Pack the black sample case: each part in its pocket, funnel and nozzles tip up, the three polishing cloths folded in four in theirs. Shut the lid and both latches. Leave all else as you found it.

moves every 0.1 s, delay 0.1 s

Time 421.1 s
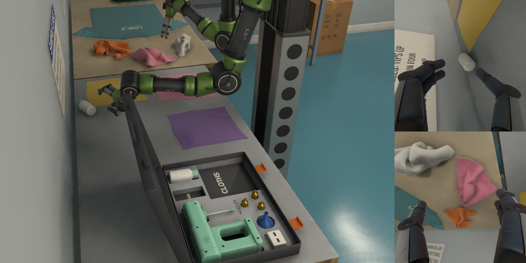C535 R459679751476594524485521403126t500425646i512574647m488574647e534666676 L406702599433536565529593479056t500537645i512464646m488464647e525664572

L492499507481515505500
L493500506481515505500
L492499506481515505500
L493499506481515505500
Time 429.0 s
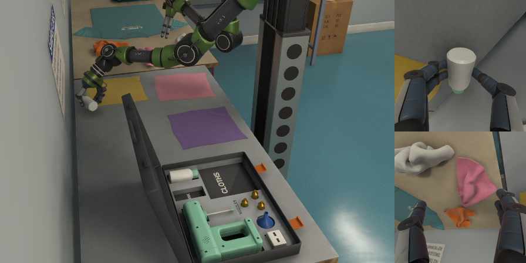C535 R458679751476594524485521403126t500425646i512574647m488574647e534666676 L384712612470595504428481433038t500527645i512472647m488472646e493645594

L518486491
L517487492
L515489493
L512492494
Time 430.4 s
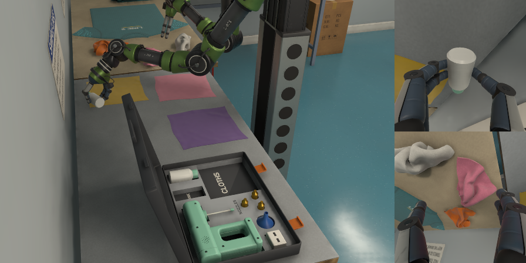C535 R458679751476594524485521403126t500425646i512574647m488574647e534666676 L392706608471595504429481433038t500527645i512472647m488472646e503653590

L517498482501496499500
L521497477502495499500
L527498472502494499500
L531498467502493498500
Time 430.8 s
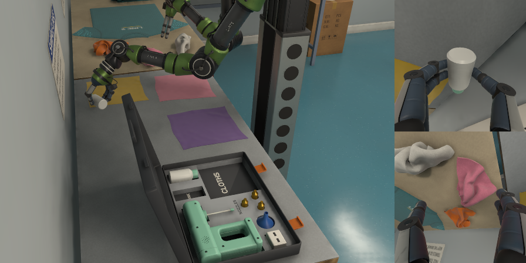C535 R458679751476594524485521403126t500425646i512574647m488574647e534666676 L396706603471596504431482430038t500527645i512472647m488472646e507656587

L535498463502492498500
L537498460502491498500
L539498458503491498500
L540497458503490498500
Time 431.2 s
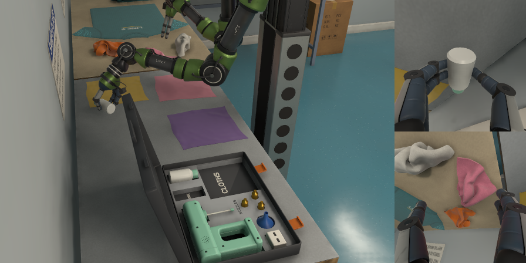C535 R459679751476594524485521403126t500425646i512574647m488574647e534666676 L407705592473596504437485424038t500527645i512472647m488472646e517661582

L540496457503490498500
L541496458502490497500
L541496458502490497500
L542496459502490497500
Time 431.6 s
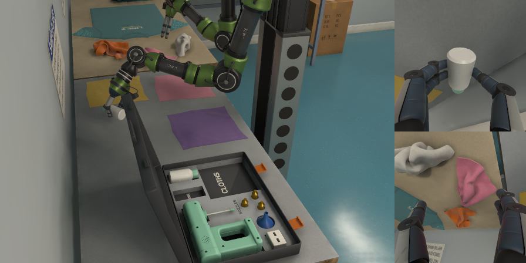C535 R459679751476594524485521403126t500425646i512574647m488574647e534666676 L419705579474596505445489417038t500527645i512472647m488472646e528665578

L542496459502490498500
L542495460502491498500
L542495460502490498500
L543494460502490498500
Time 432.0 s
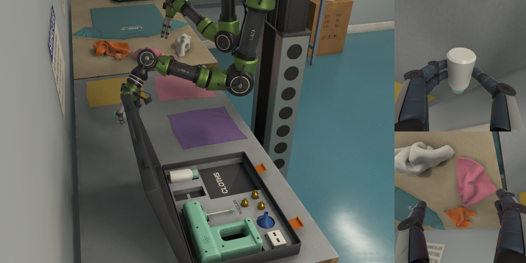C535 R459679751476594524485521403126t500425646i512574647m488574647e534667676 L433703566476597505454493411038t500527645i512472647m488472646e539667575

L543494460502490498500
L543494461501490498500
L543494461501490498500
L543494461501489498500
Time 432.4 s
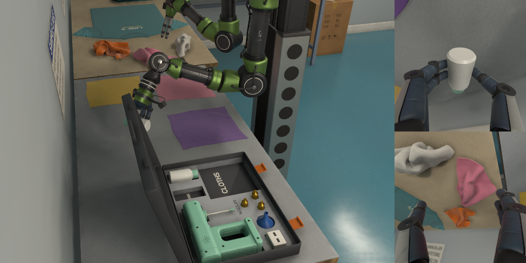C535 R459679751476594524485521403126t500425646i512574647m488574647e534667676 L446702553477597504464496407038t500527645i512472647m488472646e549667574

L544494461501489498500
L544493462501489498500
L544493462500488498500
L543493462500488498500
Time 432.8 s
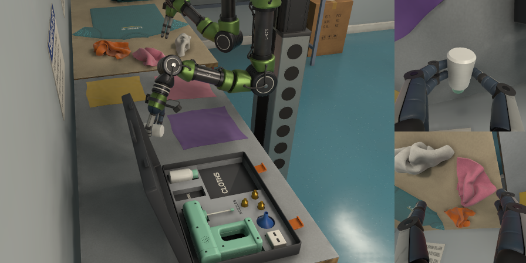C535 R459679751476594524485521403126t500425646i512574647m488574647e534667676 L460700541479598503475498403038t500527645i512472647m488472646e557667576

L542494461500488498500
L542495460500488498500
L540495459500487498500
L539496458500487499500
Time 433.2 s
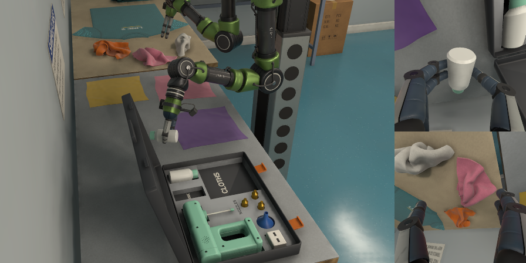C535 R459679751476594524485521403126t500425646i512574647m488574647e534667676 L474698528480598501488499401038t500527645i512472647m488472646e562666580

L536496455499487499500
L534497453499487500500
L530499452499488500500
L527500450499488500500
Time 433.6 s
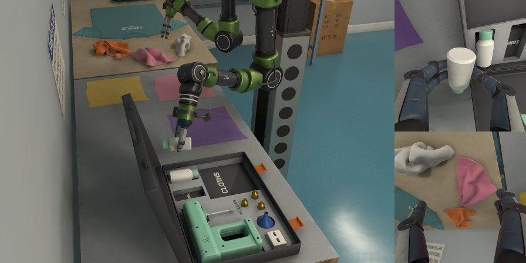C535 R459679751476594524485521403126t500425646i512574647m488574647e534667676 L485697515481598499503499400038t500527645i512472647m488472646e561666583

L523502450499488501500
L520503450500489501500
L516506453500490501500
L511508457500491501500t500485496m500515496
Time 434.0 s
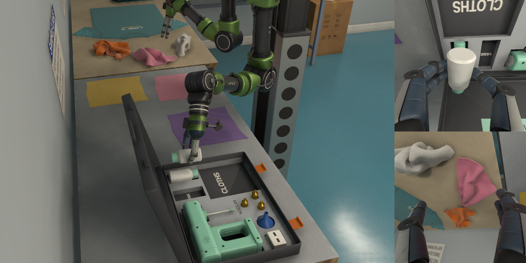C535 R459679751476594524485521403126t500425646i512574647m488574647e534667676 L493697499480598497515500401038t500527645i512472647m488472646e555667581

L507510463499492501500
L505511468499493501500
L502511475
L501511481499497501500
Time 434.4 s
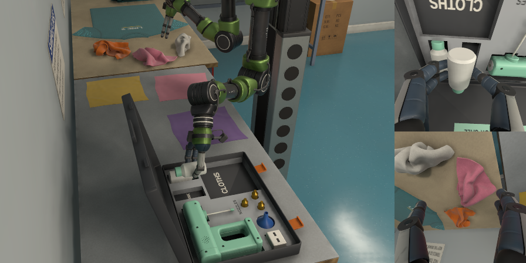C535 R459679751476594524485521403126t500425646i512574647m488574647e534667676 L496701486479598495524500403038t500527645i512473647m488473646e550667575

L499510488
L498509492
L498507496500499500500
L498505498
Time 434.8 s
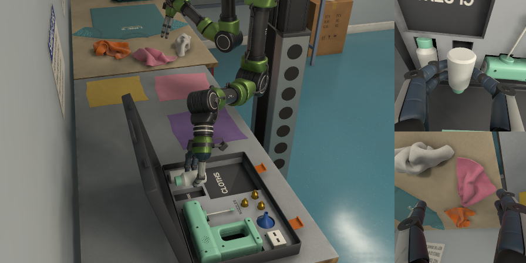C535 R459679751476594524485521403126t500425646i512574647m488574647e534667676 L496704481479598494527500404038t500527645i512473647m488473646e548667573

hold
L500501500
hold
hold
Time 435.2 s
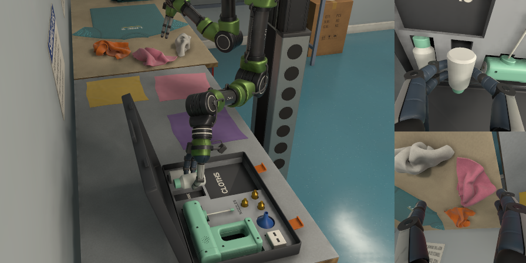C535 R459679751476594524485521403126t500425646i512574647m488574647e534667676 L495706480479598494527500404038t500527645i512473647m488473646e548667572

hold
hold
hold
L501500501
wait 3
L500500500
L500502500
L500505500
L500508500
